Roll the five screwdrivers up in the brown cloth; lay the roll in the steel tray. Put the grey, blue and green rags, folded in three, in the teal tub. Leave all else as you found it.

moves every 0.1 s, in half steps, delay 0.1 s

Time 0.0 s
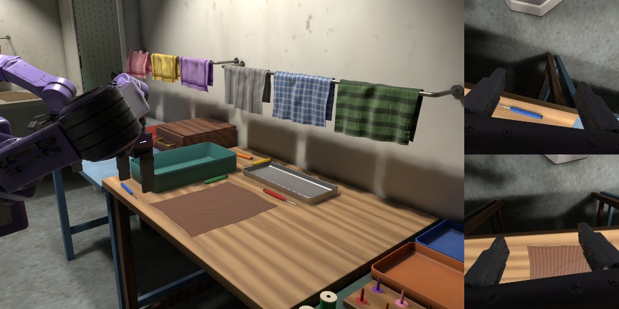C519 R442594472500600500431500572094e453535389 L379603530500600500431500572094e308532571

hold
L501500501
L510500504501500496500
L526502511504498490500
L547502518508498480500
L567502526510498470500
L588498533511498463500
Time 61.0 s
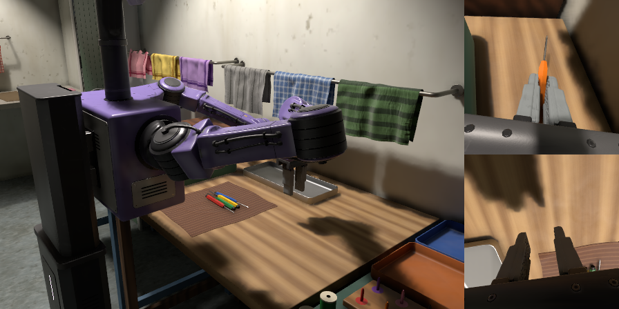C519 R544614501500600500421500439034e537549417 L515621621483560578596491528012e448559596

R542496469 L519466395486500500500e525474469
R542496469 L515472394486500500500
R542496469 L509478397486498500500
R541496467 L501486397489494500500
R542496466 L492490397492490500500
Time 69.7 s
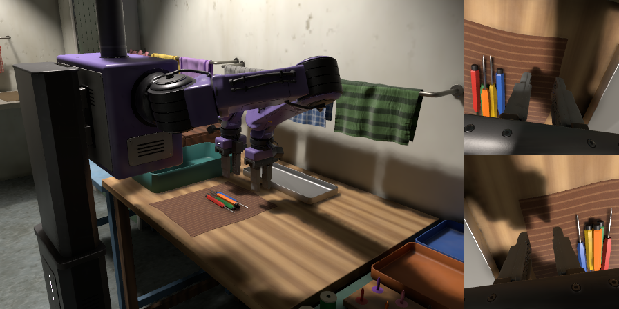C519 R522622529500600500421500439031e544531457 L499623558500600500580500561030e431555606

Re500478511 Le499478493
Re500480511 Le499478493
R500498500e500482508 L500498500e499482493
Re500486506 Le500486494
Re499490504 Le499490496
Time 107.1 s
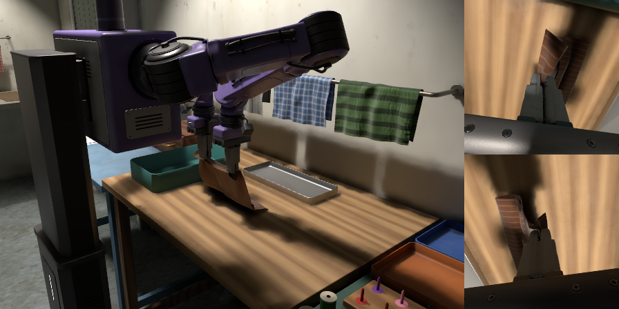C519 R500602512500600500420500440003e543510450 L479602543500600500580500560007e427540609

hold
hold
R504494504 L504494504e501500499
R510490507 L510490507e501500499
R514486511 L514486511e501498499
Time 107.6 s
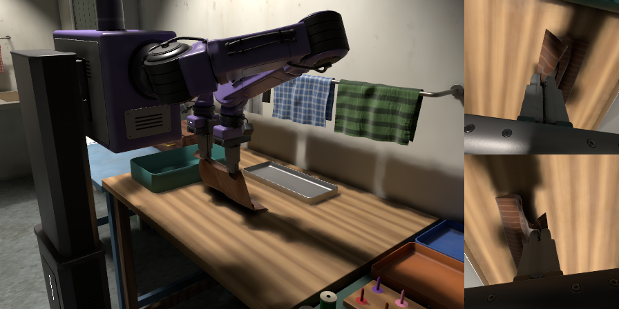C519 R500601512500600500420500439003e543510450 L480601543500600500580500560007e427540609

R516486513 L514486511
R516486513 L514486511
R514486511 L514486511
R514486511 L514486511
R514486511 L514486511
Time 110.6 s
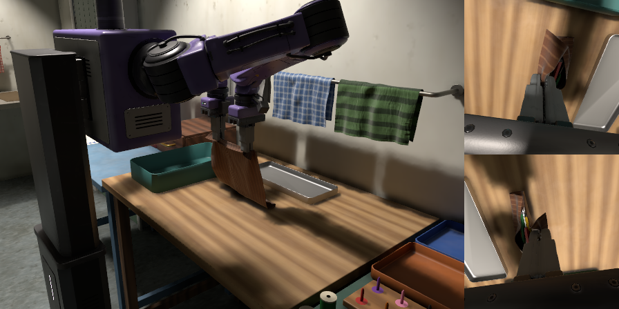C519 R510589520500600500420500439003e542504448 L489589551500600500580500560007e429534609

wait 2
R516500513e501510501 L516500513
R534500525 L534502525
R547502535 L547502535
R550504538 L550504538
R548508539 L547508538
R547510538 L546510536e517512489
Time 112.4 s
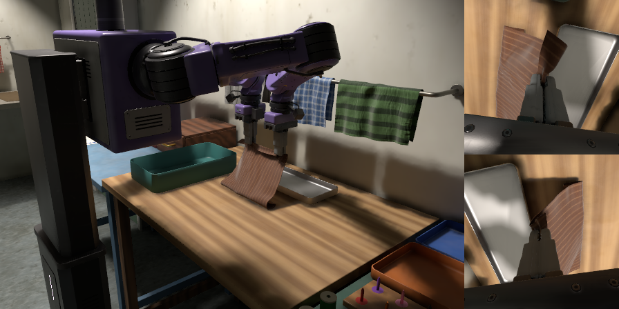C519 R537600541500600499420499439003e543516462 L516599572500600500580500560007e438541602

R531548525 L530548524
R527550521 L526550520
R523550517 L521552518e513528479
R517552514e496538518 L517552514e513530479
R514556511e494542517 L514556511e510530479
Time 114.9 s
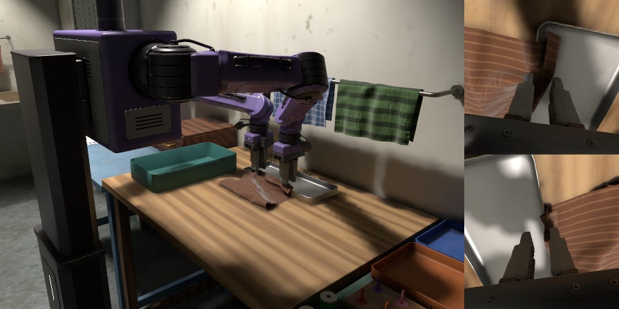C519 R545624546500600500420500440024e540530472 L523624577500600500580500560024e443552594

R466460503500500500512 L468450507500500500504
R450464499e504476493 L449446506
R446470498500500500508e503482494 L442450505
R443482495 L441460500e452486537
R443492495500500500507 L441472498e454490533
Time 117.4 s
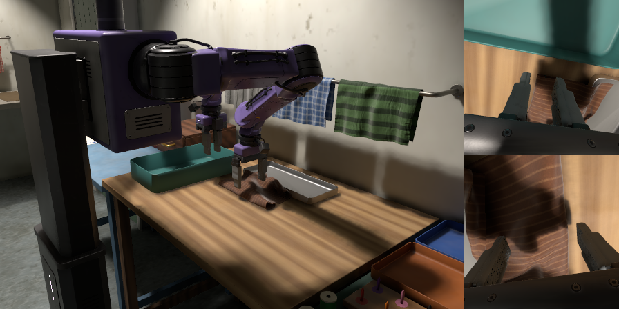C519 R514626546500600500420500440091e538527478 L483607573500600500580500561031e410543614

R497518500500500500497
R496518499e500518497
R494518497500500500497e500516497
R496516496
R494516494500500500497
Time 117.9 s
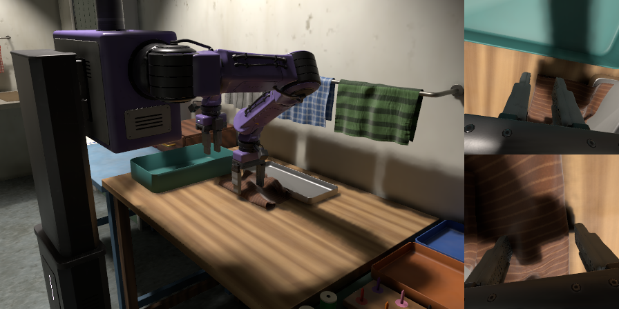C519 R513630546500600500420500440085e537531479 L483607573500600500580500561031e410543614

R493514493
R493512496500500500497
R493508496
R493506496500500500497
R494504494
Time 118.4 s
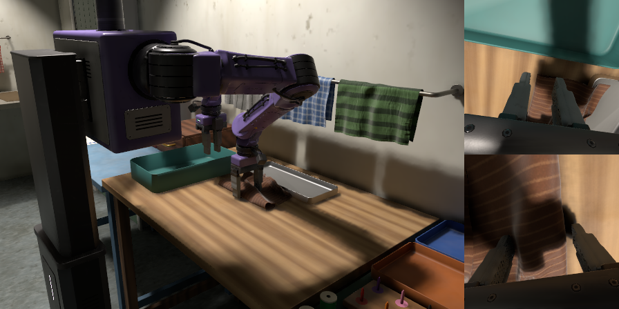C519 R512633545500600500420500440079e537532479 L483607573500600500580500561031e410543614

R496502496500500500497
R496500496
R496500496500500500497
R496500496
R497500497500500500497
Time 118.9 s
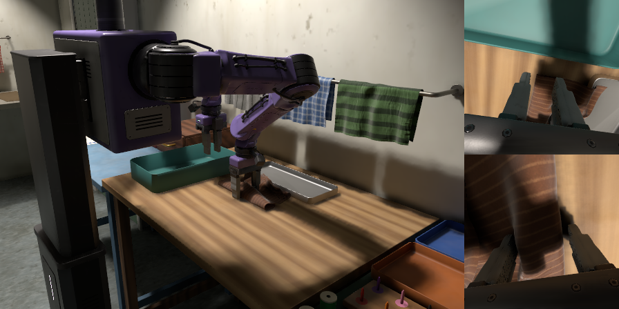C519 R511634544500600500420500440070e537532479 L483607573500600500580500561031e410543614

R497500497
R497500497500500500497
R494500497
R494500497500500500497
hold
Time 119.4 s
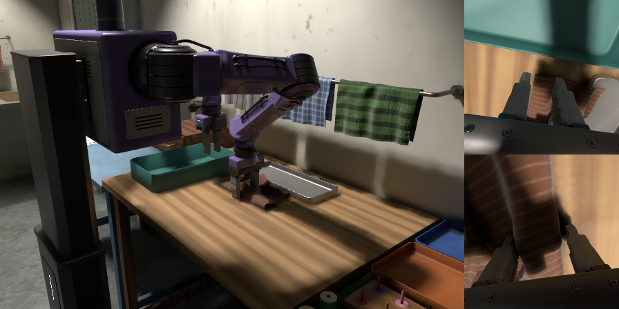C519 R510634543500600500420500440064e537532479 L483607573500600500580500561031e410543614

R499498499500500500497
hold
R500500500500500500497
hold
R499500499500500500497
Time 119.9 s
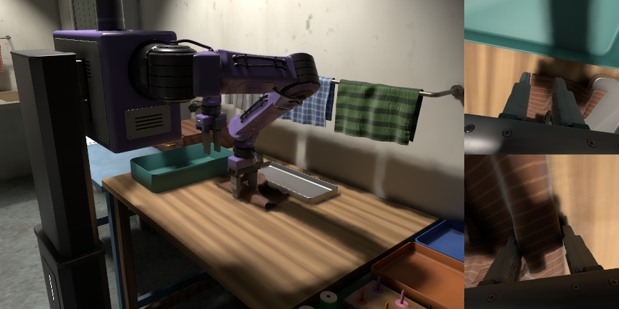C519 R509634543501600500420500440055e537532479 L483607573500600500580500561031e410543614

hold
R500500500500500500497
R500500500
R500500500500500500497
hold
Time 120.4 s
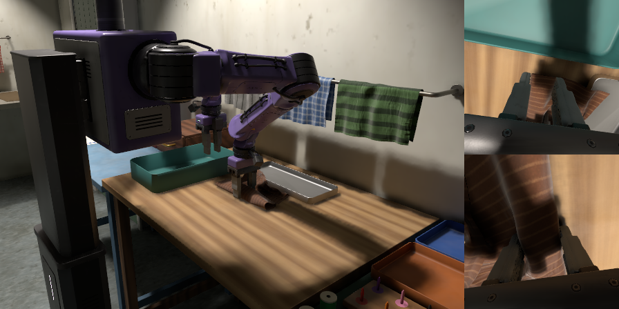C519 R509634543501600500420500440049e537532479 L483607573500600500580500561031e410543614

R500500500500500500497
hold
R500500500500500500497
hold
R500500500500500500497
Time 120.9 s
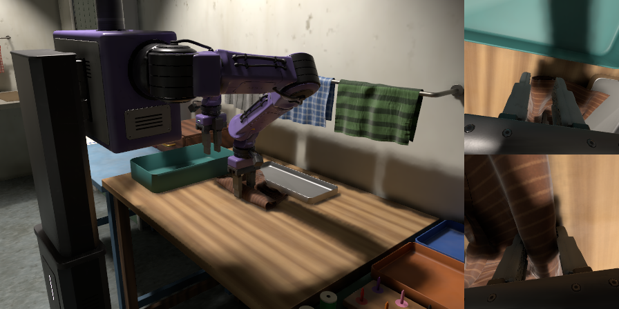C519 R509634543501600500420500440041e537532479 L483607573500600500580500561031e410543614

hold
R500500500500500500497
hold
R499500499500500500497
hold
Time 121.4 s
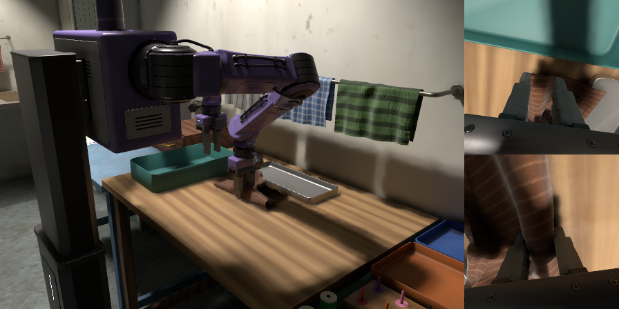C519 R509634543501600500420500440035e537532479 L483607573500600500580500561031e410543614

R500500500500500500497
hold
R500500500500500500497
hold
hold
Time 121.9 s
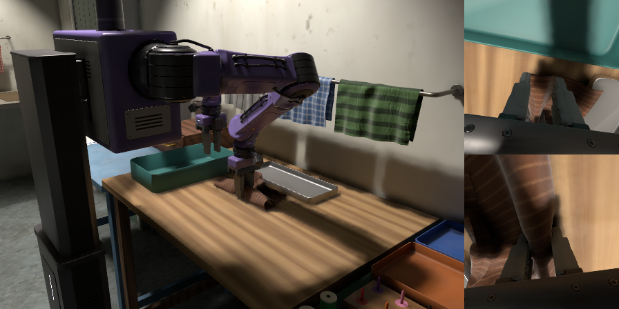C519 R509634543501600500420500440029e537532479 L483607573500600500580500561031e410543614

hold
hold
hold
hold
hold
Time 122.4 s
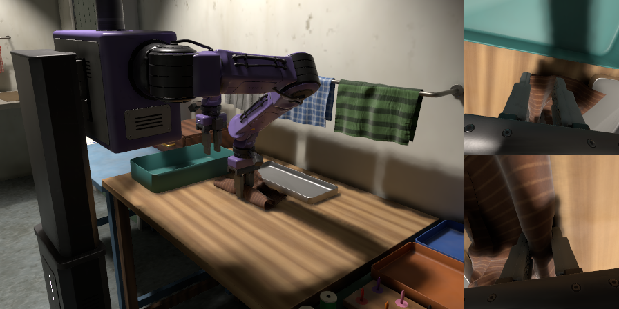C519 R509634543501600500420500440029e537532479 L483607573500600500580500561031e410543614

hold
hold
hold
hold
hold
R499488499
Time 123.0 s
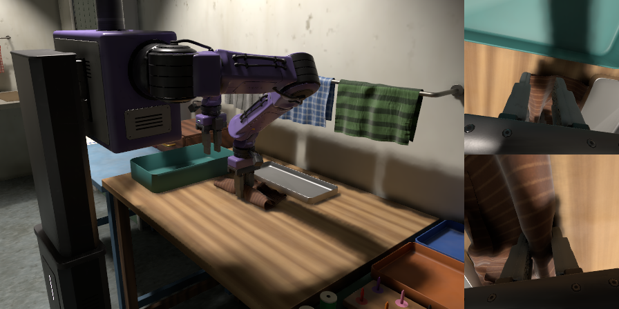C519 R509634543501600500420500440029e537532479 L483607573500600500580500561031e410543614

R497474497
R496464496e508480486
R494460494500500500497
R493458493
R491458494
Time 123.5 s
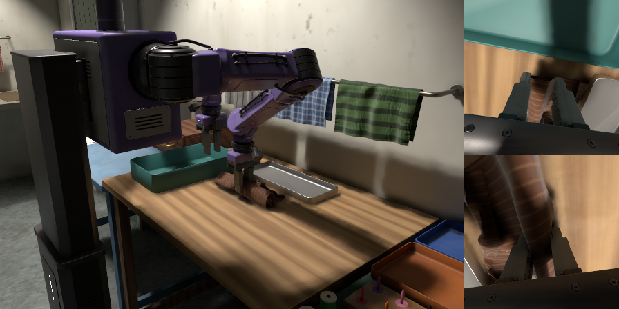C519 R509628542501600500420501440027e538529478 L483607573500600500580500561031e410544614

R490456493501500499500
R487456490503500497500
R484454487504500496500e504470487
R482452485504500496500e506472483
R477450483504500496500
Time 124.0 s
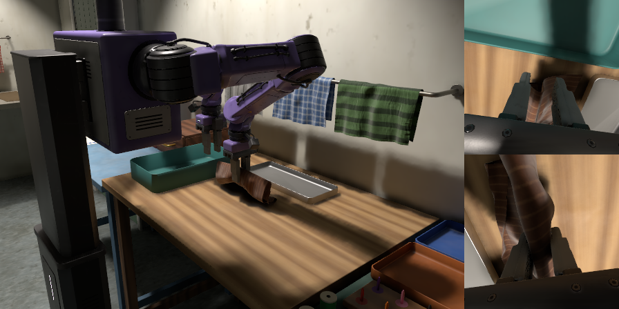C519 R506619540502600502420503440027e539521476 L483607573500600500580500561031e410543614

R476452482503500494500
R474454480504500493500
R473458479504500493500
R472462478506500491500
R469464475506500491500
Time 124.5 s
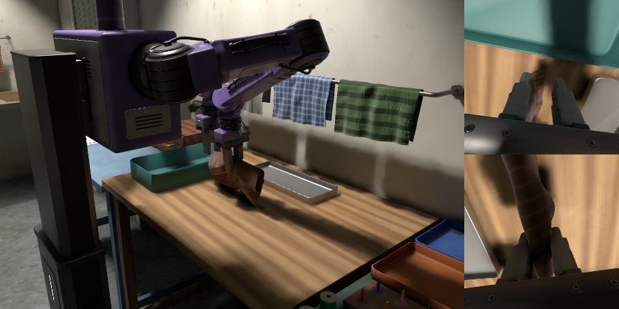C519 R501608536507600505421509440027e539513473 L483607573500600500580500561031e410543614

R466468472507500490500e493472499
R466472472506500491500
R476482482506500494500
hold
hold
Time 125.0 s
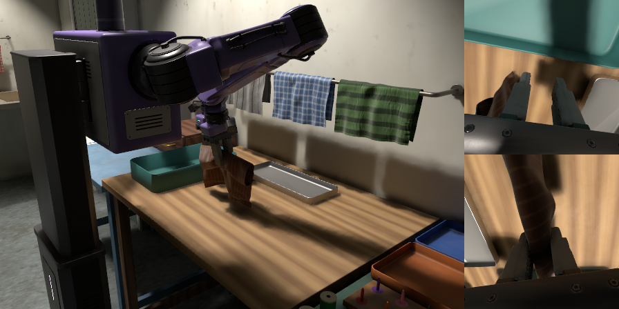C519 R494601531514599510421517441027e538506473 L483607573500600500580500561031e410543614

hold
hold
hold
hold
hold
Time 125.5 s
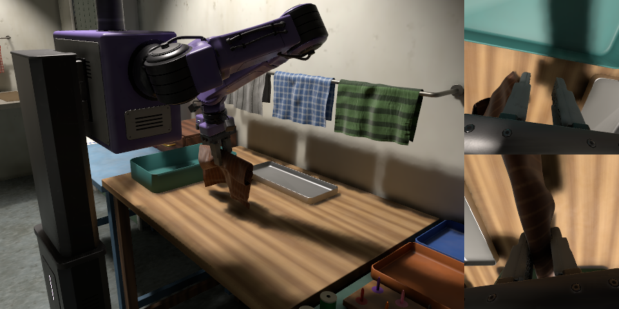C519 R494601531514598511421518441027e537506473 L483607573500600500580500561031e410543614

hold
hold
hold
hold
hold
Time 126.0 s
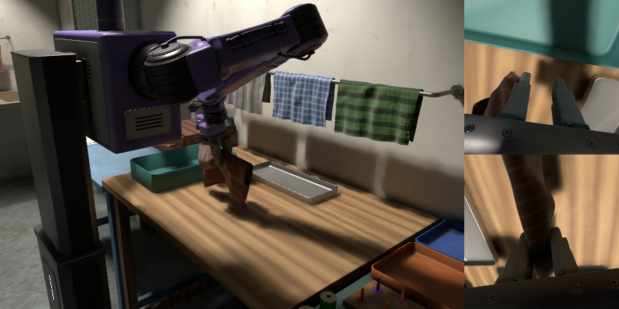C519 R494601531514598511421517441027e538506473 L483607573500600500580500561031e410543614

hold
hold
hold
hold
hold
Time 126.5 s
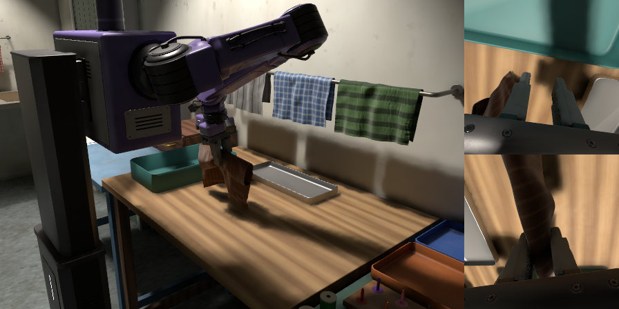C519 R494601531514598511421517441027e538506473 L483607573500600500580500561031e410543614

hold
hold
hold
hold
hold
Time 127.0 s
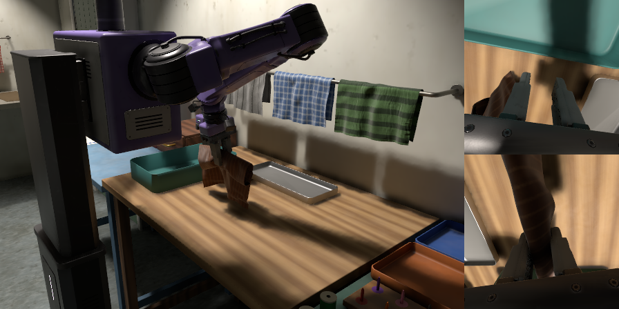C519 R494601531514598511421517441027e538506473 L483607573500600500580500561031e410543614

hold
hold
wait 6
R504510504
R511522508500500497500
R516532513501500496500
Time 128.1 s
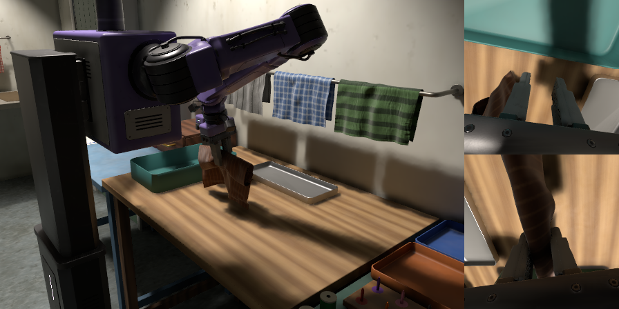C519 R494602531514598511422518441027e538506473 L483607573500600500580500561031e410543614

R517534514504500496497
R517534514504500496500
R518532513504500496500
R516524510
hold
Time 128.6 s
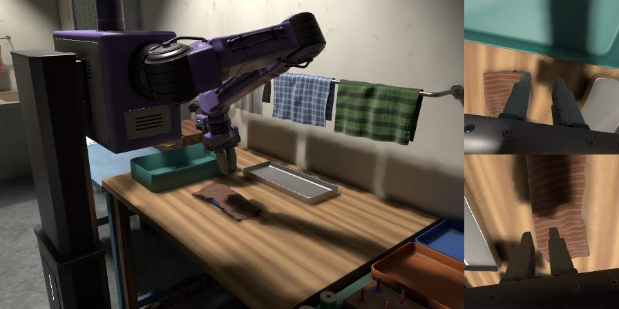C519 R498610534517598513422522441022e537511476 L483607573500600500580500561031e410543614

hold
R500500500501500499497
R500500500501500499497e503506497
hold
hold
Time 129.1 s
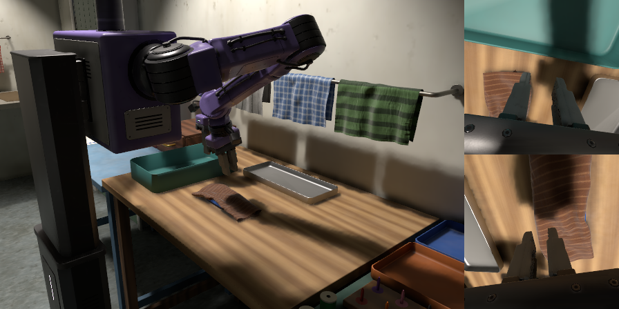C519 R499611535518597514422523441019e538512476 L483607573500600500580500561031e410543614

hold
R504504467494500506507 L488510472
R508508438490500513513 L477520444500500500504
R512512416487500516500 L471528424e515522490
R511514415489500517506 L473528422500500500503
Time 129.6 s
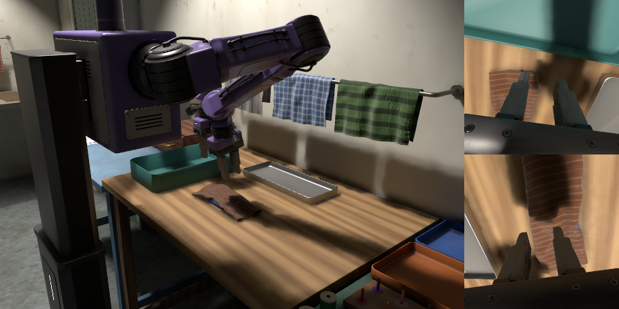C519 R500612528514599510421517440032e539512472 L481610567500600500580500561035e411544613

R509518422487500518500e519516429 L477530429
R507520433486500517500e515518439 L478530437
R507524442489500514500e512520445 L478532445
R508526449492500509500e508516458 L481532448
R507530453e507518465 L484534453
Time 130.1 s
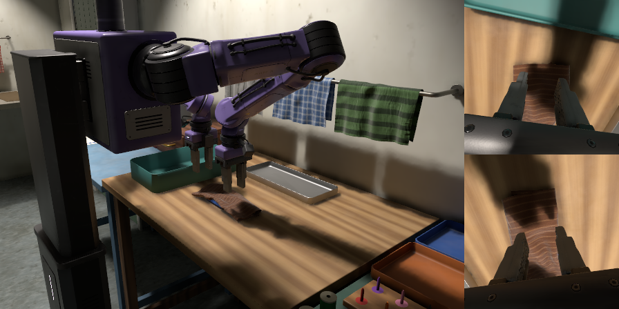C519 R502616512501600502420502440038e544515457 L475617553500600500580500561038e415550611

R507532459499500501503 L487532456500500500503
R504536465 L490534462
R503538472 L491532469
R503528483 L494524480
hold
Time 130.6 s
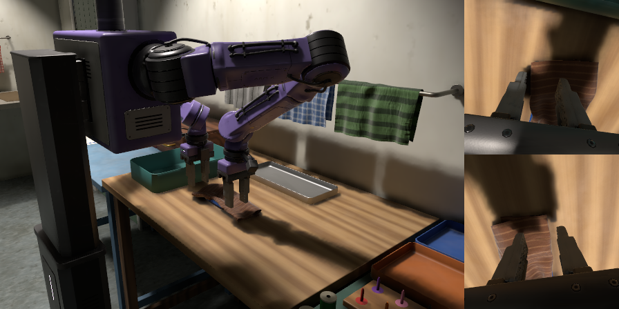C519 R503624504500600501420500440041e545519450 L473624544500600500580500561041e419555607

hold
hold
hold
hold
R499514499500500500495 L494514497500500500495
R500528497 L490528496e489518494
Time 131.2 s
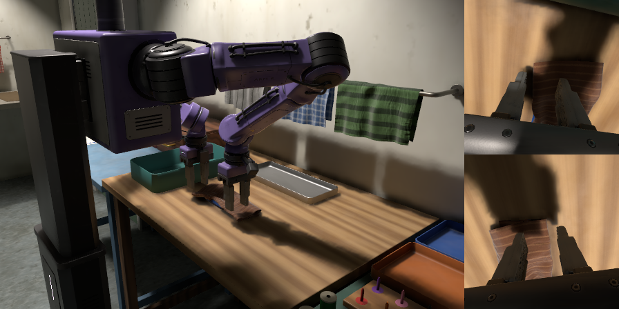C519 R503625503500600501420500440039e545521450 L472625543500600500580500561036e420556606

R500536497500498500495 L489534497500500500497e487522493
R500532497500498500497 L493530499
R499526499500500500500 L497526500
R500522500 L500524500
R501518501 L500518500
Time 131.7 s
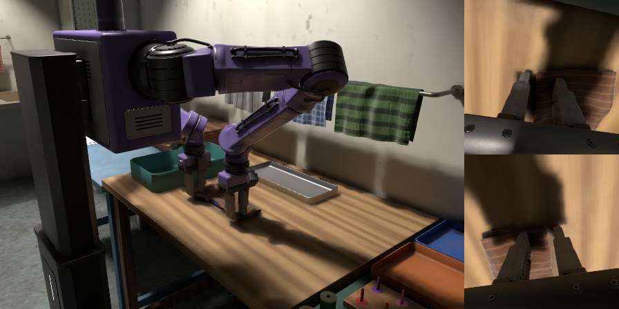C519 R503632503500600500420500439033e545525452 L471632543500600500580500561033e418559605

R500514500 L500514500
hold
hold
hold
hold
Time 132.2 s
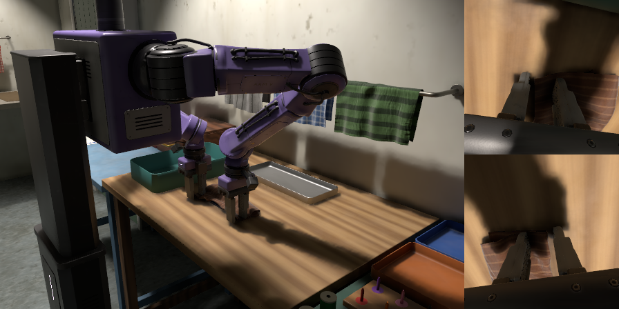C519 R503634503500600500420500439033e545526453 L471634543500600500580500561033e418560605

R501500501500500500495e500504497 L501500501500500500495
R503500503e500504497 L503500503
R503500503500500500495e500504497 L503500503500500500495
R506500503 L504500504
R504500501500500500495 L504500504500500500495
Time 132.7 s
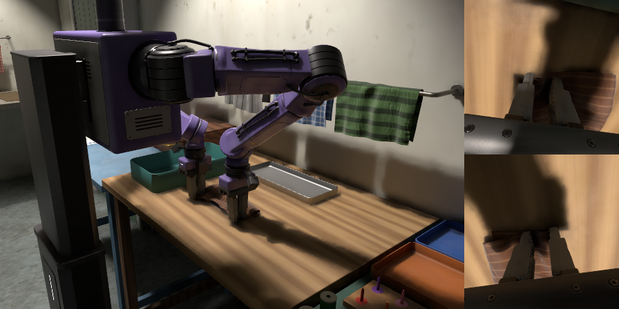C519 R503634503500600500420500439024e545526452 L471634543500600500580500561023e418560605

R504500504 L506500503
R503500503500500500495 L504500501500500500495
R504500504 L504500501
R503500503500500500496 L504500504500500500496
R504500504 L504500504
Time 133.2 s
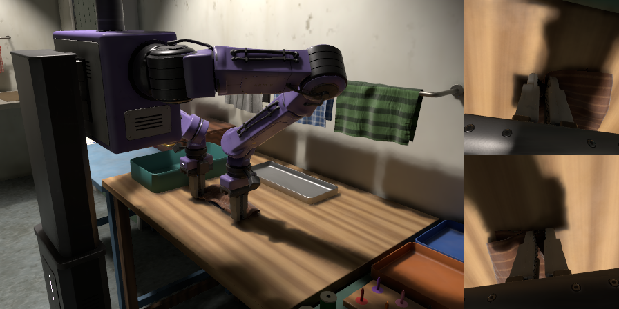C519 R504634504500600501420500439009e545526452 L472634544500600500580500561009e418560605

R504502504500500500497 L504500504500500500497
R506502503 L504500504
R506502503500500500497 L504500504500500500497
L506502503
hold
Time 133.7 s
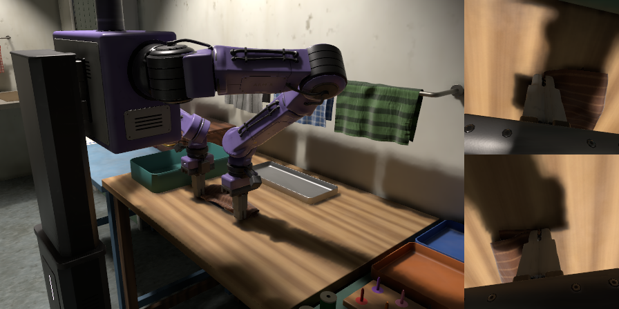C519 R505634505500600500420500439003e545526453 L473634544500600500580500560003e419559605

R501502501500500500505 L501500501500500500505
hold
hold
hold
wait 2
R501490501 L501490501e497500500
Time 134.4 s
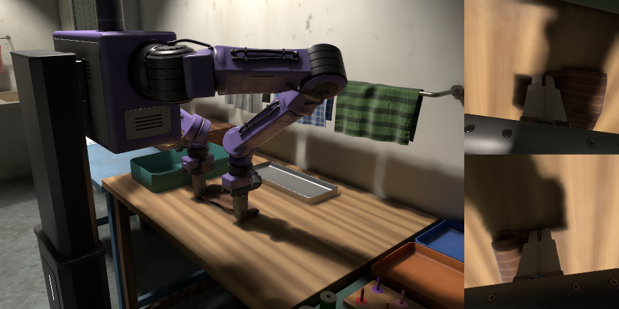C519 R505634505500600500420500439003e545526453 L473634545500600500580500560003e419559605

R501480501 L501480501e499496501
R501472501 L504472501
R500470503 L503470503
R500470503 L506470503
R503472503 L504472504
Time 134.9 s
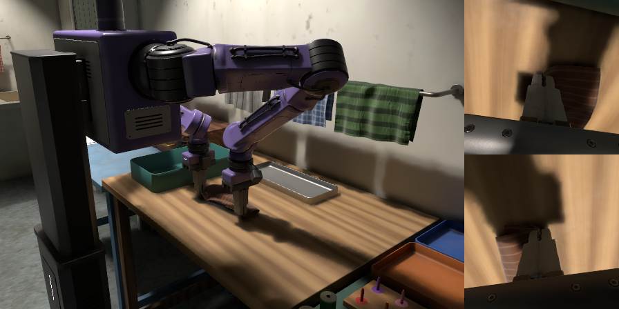C519 R506630505500600500420500439003e545523452 L474630545500600500580500561003e419558606

R504472504e500484489 L507472507
R506472506e500484489 L509472506
R510472507e499486490 L510472507
R511474508 L511474508
R513476510 L513474510
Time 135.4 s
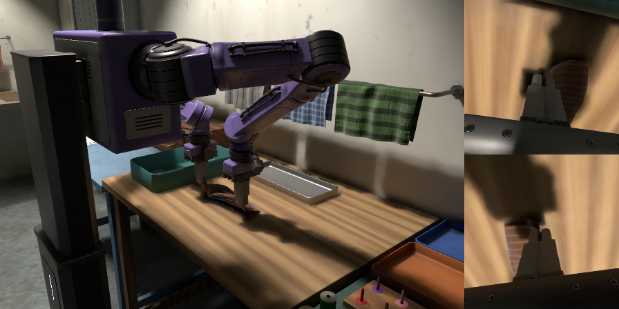C519 R507623506500600501420500439003e545519450 L476623546500600500580500560003e420554607

R516476513 L514476511
R517478514 L516478513e503492503
R517478514 L516480513e501494501
R517480514 L517480514
R518482513 L517482514
